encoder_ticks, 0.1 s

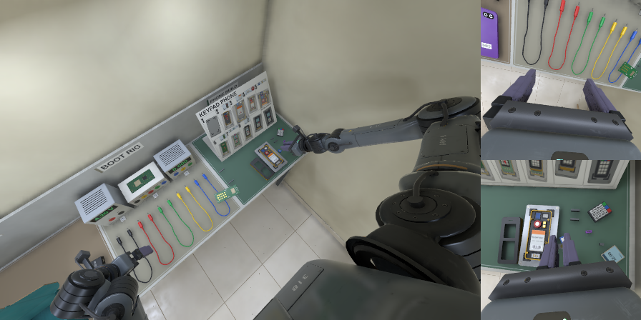R joints 31 80 -90 93 5 -6 -104, 397 -498 77, 58 13 -80, 25 -97 3, 14. L joints -8 11 -6 128 38 -115 160, 370 269 227, 12 -10 -99, 9 -99 11, 94. Torso joints 600. Base. Head -40 66. Camera 206 -38 890, 31 -26 -91, -64 -77 0
2402,2963,1024,3111,2103,1984,869,14,1960,2177,1981,3500,2475,737,3866,94,600,0,0,2048,1596,2798

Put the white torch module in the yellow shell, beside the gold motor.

2469,2903,999,3123,2072,1848,946,11,1961,2176,1982,3499,2475,737,3865,94,601,0,0,2048,1596,2798
